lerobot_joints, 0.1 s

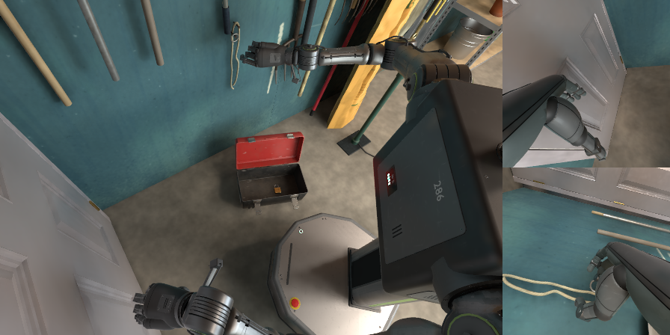R joints -15 66 111 -10 -22 8, 571 -662 809, 67 -65 -36, 73 67 16, 40, tips 17 16 140, 18 95 141, 7 52 89, -12 48 78, -26 47 71. L joints 20 11 120 8 -102 10, 600 265 721, 0 0 -100, -100 0 0, 114, tips 18 13 147, 25 -124 148, 5 -124 149, -15 -125 145, -33 -123 122. Torso joints 584. Camera 455 303 1509, 2 -52 -85, -98 -18 9
{"right_j1.pos": -15.0, "right_j2.pos": 66.4, "right_j3.pos": 111.1, "right_j4.pos": -10.3, "right_j5.pos": -22.0, "right_j6.pos": 7.5, "right_grip.pos": 35, "right_thumb_x.pos": 17.3, "right_thumb_y.pos": 15.6, "right_thumb_z.pos": 140.2, "right_index_x.pos": 17.9, "right_index_y.pos": 95.5, "right_index_z.pos": 141.1, "right_middle_x.pos": 7.1, "right_middle_y.pos": 51.7, "right_middle_z.pos": 88.7, "right_ring_x.pos": -11.6, "right_ring_y.pos": 48.0, "right_ring_z.pos": 78.4, "right_little_x.pos": -25.7, "right_little_y.pos": 46.6, "right_little_z.pos": 71.0, "left_j1.pos": 19.5, "left_j2.pos": 11.0, "left_j3.pos": 120.4, "left_j4.pos": 7.9, "left_j5.pos": -101.8, "left_j6.pos": 10.2, "left_grip.pos": 100, "left_thumb_x.pos": 17.9, "left_thumb_y.pos": 12.6, "left_thumb_z.pos": 147.0, "left_index_x.pos": 25.1, "left_index_y.pos": -124.1, "left_index_z.pos": 148.4, "left_middle_x.pos": 4.8, "left_middle_y.pos": -124.5, "left_middle_z.pos": 149.1, "left_ring_x.pos": -14.9, "left_ring_y.pos": -125.3, "left_ring_z.pos": 144.6, "left_little_x.pos": -33.4, "left_little_y.pos": -122.9, "left_little_z.pos": 122.4, "t1.pos": 584.1}

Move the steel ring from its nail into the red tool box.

{"right_j1.pos": -9.8, "right_j2.pos": 60.9, "right_j3.pos": 107.4, "right_j4.pos": -18.2, "right_j5.pos": -21.1, "right_j6.pos": -0.9, "right_grip.pos": 35, "right_thumb_x.pos": 18.2, "right_thumb_y.pos": 15.7, "right_thumb_z.pos": 140.1, "right_index_x.pos": 17.7, "right_index_y.pos": 95.5, "right_index_z.pos": 141.2, "right_middle_x.pos": 7.1, "right_middle_y.pos": 51.8, "right_middle_z.pos": 88.9, "right_ring_x.pos": -11.6, "right_ring_y.pos": 48.0, "right_ring_z.pos": 78.2, "right_little_x.pos": -25.4, "right_little_y.pos": 46.6, "right_little_z.pos": 70.6, "left_j1.pos": 19.5, "left_j2.pos": 11.0, "left_j3.pos": 120.3, "left_j4.pos": 7.9, "left_j5.pos": -101.8, "left_j6.pos": 10.2, "left_grip.pos": 100, "left_thumb_x.pos": 17.9, "left_thumb_y.pos": 12.6, "left_thumb_z.pos": 147.0, "left_index_x.pos": 25.1, "left_index_y.pos": -124.1, "left_index_z.pos": 148.4, "left_middle_x.pos": 4.8, "left_middle_y.pos": -124.5, "left_middle_z.pos": 149.1, "left_ring_x.pos": -14.9, "left_ring_y.pos": -125.3, "left_ring_z.pos": 144.6, "left_little_x.pos": -33.4, "left_little_y.pos": -122.9, "left_little_z.pos": 122.4, "t1.pos": 584.1}
